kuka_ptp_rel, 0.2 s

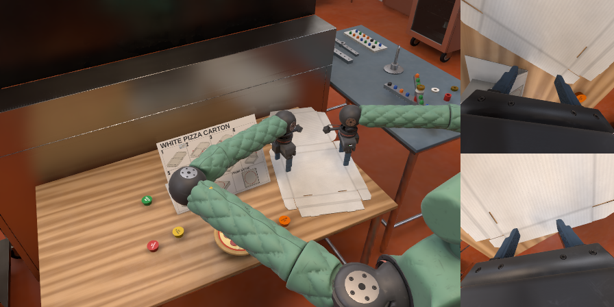R joints 93 35 -95 100 91 -86 -12, 789 -85 906, 0 0 -100, 98 -21 0, 75. L joints 100 43 -102 101 96 -83 -19, 796 183 930, 0 0 -100, -97 -22 0, 75. Torso joints 590. Base. Camera -331 587 2023, 75 -12 -65, -22 -97 -6

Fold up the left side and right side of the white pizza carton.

R: PTP_REL {A1 -1.92, A2 -1.55, A3 -1.62, A4 -1.76, A5 -1.69, A6 2.12, A7 -3.75}
L: PTP_REL {A1 -1.78, A2 -3.98, A3 -0.67, A4 -2.68, A5 -0.98, A6 1.55, A7 -10.00}
SET_torso({t1 1.5})
